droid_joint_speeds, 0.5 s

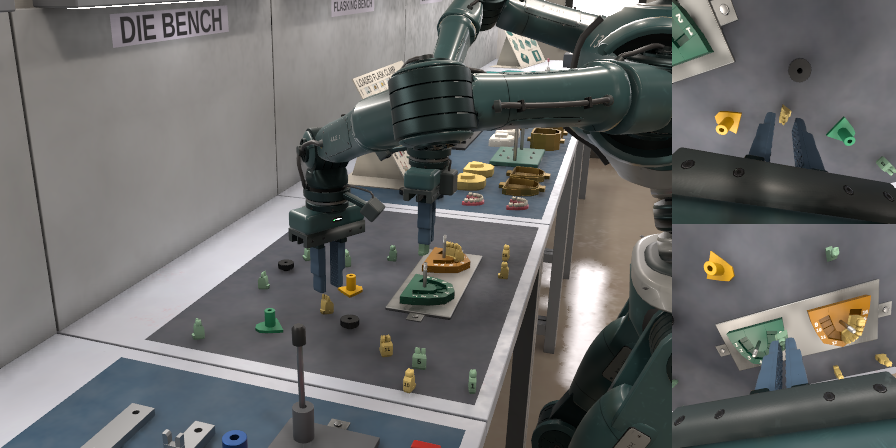R joints 110 -9 -120 93 -68 58 92, 359 93 951, 0 0 -100, -5 -100 0, 6. L joints 95 47 -114 97 91 -70 19, 474 245 914, 0 0 -100, 50 86 0, 22. Torso joints 441. Base. Camera 100 1180 1355, 34 -88 -33, -93 -36 -1

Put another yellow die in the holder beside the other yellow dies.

[-0.07, -0.14, 0.09, -0.01, -0.08, 0.04, 0.86, 1.00, 0.00, 0.01, 0.00, 0.00, 0.00, 0.00, 0.00, 0.80, -0.002, 0.000, 0.000, 0.000]
